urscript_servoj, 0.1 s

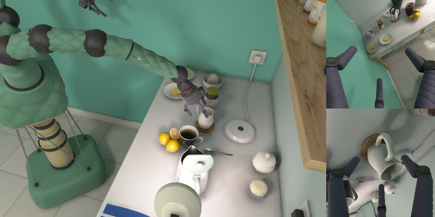R joints 31 58 13 42 -29 30 46, 718 -583 100, 42 -25 -88, 82 52 24, 92. L joints -4 -8 27 116 78 27 58, 500 32 417, 52 -70 -50, -80 -61 2, 102. Torso joints 261. Camera 169 -1190 869, 35 64 -69, 88 -48 1
servoj([0.5426, 1.0057, 0.2273, 0.7344, -0.5063, 0.5190, 0.8003]) # right
rq_move(26) # right
servoj([-0.0673, -0.1325, 0.4706, 2.0326, 1.3626, 0.4797, 1.0163]) # left
rq_move(0) # left
set_torso([0.261])

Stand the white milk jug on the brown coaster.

servoj([0.5203, 0.8120, 0.2938, 0.8793, -0.5368, 0.5208, 0.8479]) # right
servoj([-0.0678, -0.1322, 0.4710, 2.0320, 1.3636, 0.4784, 1.0160]) # left
